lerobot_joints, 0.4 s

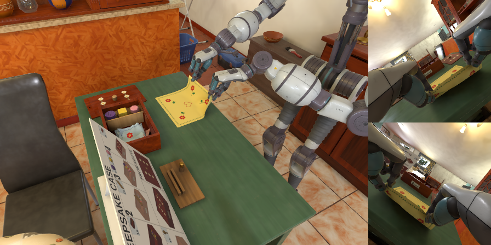R joints -35 38 15 128 3 -25 39, 411 -424 78, 45 -2 -89, 89 -4 45, 0, tips 21 50 154, 25 67 156, 9 56 79. L joints 19 7 -67 111 -38 -67 54, 443 -254 76, 43 -15 -89, -85 28 -45, 0, tips 22 -45 154, 25 -65 155, 9 -56 79. Torso joints 554. Base. Camera 1061 368 695, -44 -60 -67, -81 59 0
{"right_j1.pos": -34.8, "right_j2.pos": 37.8, "right_j3.pos": 14.9, "right_j4.pos": 128.2, "right_j5.pos": 3.0, "right_j6.pos": -24.9, "right_j7.pos": 38.7, "right_grip.pos": 0, "right_thumb_x.pos": 20.9, "right_thumb_y.pos": 49.9, "right_thumb_z.pos": 154.4, "right_index_x.pos": 24.7, "right_index_y.pos": 66.6, "right_index_z.pos": 155.6, "right_middle_x.pos": 8.7, "right_middle_y.pos": 56.1, "right_middle_z.pos": 78.7, "left_j1.pos": 19.2, "left_j2.pos": 6.5, "left_j3.pos": -66.7, "left_j4.pos": 111.3, "left_j5.pos": -38.3, "left_j6.pos": -66.9, "left_j7.pos": 53.9, "left_grip.pos": 0, "left_thumb_x.pos": 22.2, "left_thumb_y.pos": -45.4, "left_thumb_z.pos": 153.8, "left_index_x.pos": 25.3, "left_index_y.pos": -64.6, "left_index_z.pos": 155.1, "left_middle_x.pos": 9.0, "left_middle_y.pos": -55.6, "left_middle_z.pos": 78.7, "t1.pos": 553.6, "forward.pos": 0.0, "left.pos": 0.0, "turn_left.pos": 0.0}

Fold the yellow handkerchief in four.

{"right_j1.pos": -29.3, "right_j2.pos": 52.9, "right_j3.pos": 18.5, "right_j4.pos": 133.3, "right_j5.pos": 15.7, "right_j6.pos": -41.4, "right_j7.pos": 42.6, "right_grip.pos": 0, "right_thumb_x.pos": 22.0, "right_thumb_y.pos": 64.9, "right_thumb_z.pos": 149.6, "right_index_x.pos": 27.0, "right_index_y.pos": 54.5, "right_index_z.pos": 151.8, "right_middle_x.pos": 8.8, "right_middle_y.pos": 55.3, "right_middle_z.pos": 79.3, "left_j1.pos": 27.6, "left_j2.pos": 0.2, "left_j3.pos": -60.6, "left_j4.pos": 113.6, "left_j5.pos": -24.4, "left_j6.pos": -77.9, "left_j7.pos": 42.7, "left_grip.pos": 0, "left_thumb_x.pos": 22.5, "left_thumb_y.pos": -56.9, "left_thumb_z.pos": 149.8, "left_index_x.pos": 27.1, "left_index_y.pos": -52.8, "left_index_z.pos": 151.4, "left_middle_x.pos": 9.0, "left_middle_y.pos": -55.9, "left_middle_z.pos": 78.8, "t1.pos": 553.6, "forward.pos": 0.0, "left.pos": 0.1, "turn_left.pos": 0.0}
